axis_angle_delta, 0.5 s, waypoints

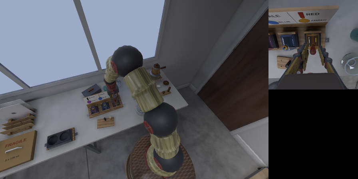R 590 109 959, 0 0 -100, -5 -100 0, 33. Base. Camera 47 163 1807, 55 -25 -80, -41 -91 0

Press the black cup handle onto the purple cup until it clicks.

position: 0.0 0.1 2.1; gripper: 3.3
